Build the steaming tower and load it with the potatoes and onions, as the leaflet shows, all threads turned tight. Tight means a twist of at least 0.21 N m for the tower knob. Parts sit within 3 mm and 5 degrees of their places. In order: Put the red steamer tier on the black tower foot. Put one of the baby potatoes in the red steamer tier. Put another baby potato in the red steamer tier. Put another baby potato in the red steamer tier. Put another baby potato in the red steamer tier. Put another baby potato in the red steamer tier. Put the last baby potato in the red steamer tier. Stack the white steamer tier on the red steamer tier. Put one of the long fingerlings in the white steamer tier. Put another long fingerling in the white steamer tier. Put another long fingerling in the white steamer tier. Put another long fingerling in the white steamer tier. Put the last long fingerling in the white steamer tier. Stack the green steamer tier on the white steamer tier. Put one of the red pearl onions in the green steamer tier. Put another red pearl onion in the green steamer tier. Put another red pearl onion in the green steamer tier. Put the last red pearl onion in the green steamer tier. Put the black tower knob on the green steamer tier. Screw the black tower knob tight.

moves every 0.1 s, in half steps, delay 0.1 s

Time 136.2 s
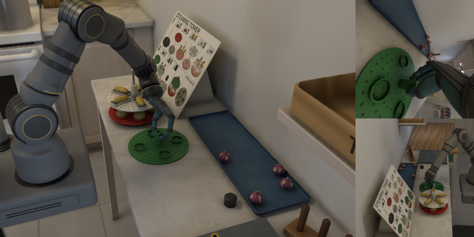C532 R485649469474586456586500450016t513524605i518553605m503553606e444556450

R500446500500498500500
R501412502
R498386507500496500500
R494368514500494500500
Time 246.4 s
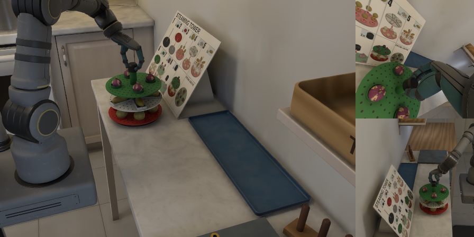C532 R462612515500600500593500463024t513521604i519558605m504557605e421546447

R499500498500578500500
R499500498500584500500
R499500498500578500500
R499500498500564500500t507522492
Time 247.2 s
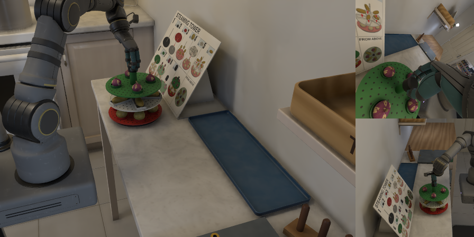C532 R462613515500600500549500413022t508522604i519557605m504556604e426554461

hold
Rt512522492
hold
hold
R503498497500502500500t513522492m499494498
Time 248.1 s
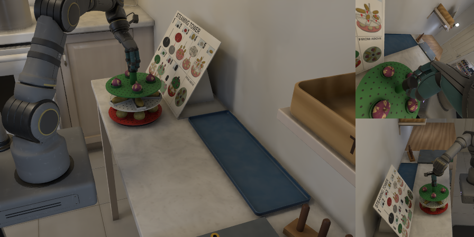C532 R462613515500600500549500413022t510522604i519557605m503555604e426555461

Rt499499500i500501500m501502500
Rt500499500i500502500m501503500
Rt501499500i500502500m500503500
Rt501498500i500503500m500503500
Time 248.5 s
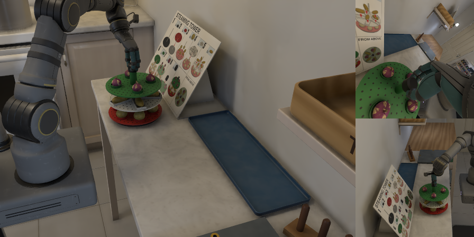C532 R462612515500600500549500413026t508519604i519559605m504557604e427554461

Rt503491500i500509500m500509501
Rt504484500i499514500m500514501
Rt504486500i499511500
Rt502493500
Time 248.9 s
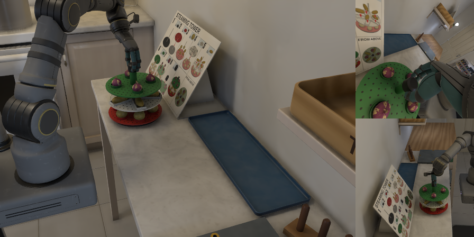C532 R462612515500600500549500413041t510512604i519567605m504565605e427555461

Rm500503500
hold
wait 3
R501496497
R501482497
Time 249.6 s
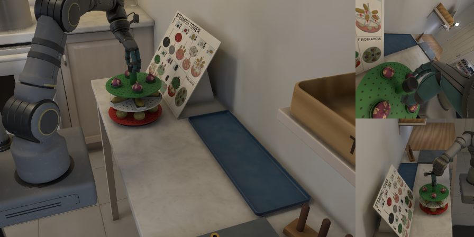C532 R462612515500600500549500413055t512505604i518573605m503573605e427555461

R501456497
R494434487500494500500
R484420467500484500500
R473420446500474500500
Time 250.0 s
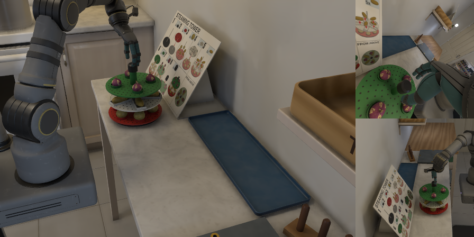C532 R461605514500600500550500414055t512505604i518573605m503573605e426554460

R466426431500468500500
R464438432500468500500
R469452441498472501500
R481468458498482501500
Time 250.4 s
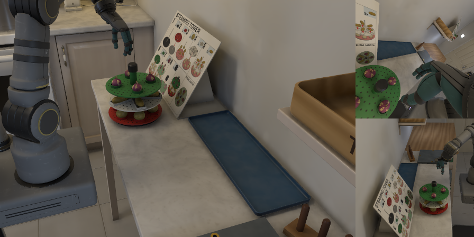C532 R455593503500600501565500424055t512505604i518573605m503573605e420546446

R491484478498490501500
hold
hold
hold
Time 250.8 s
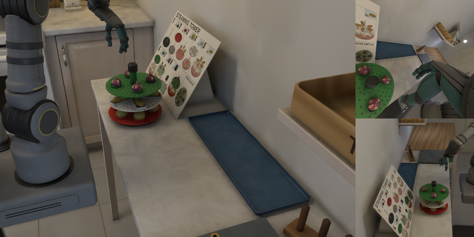C532 R453590499500600500570500429055t512505604i518573605m503573605e416544439

hold
hold
hold
hold
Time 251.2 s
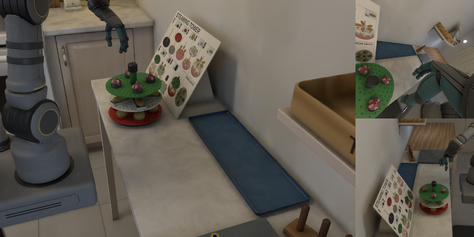C532 R453590499500600500570500428055t512505604i518573605m503573605e416544440

hold
hold
hold
hold
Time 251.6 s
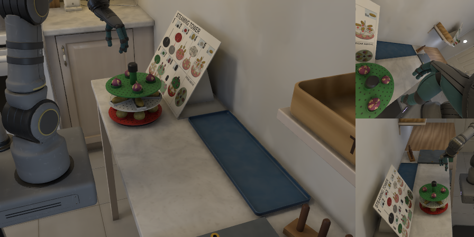C532 R453590499500600500570500428055t512505604i518573605m503573605e416544440

done
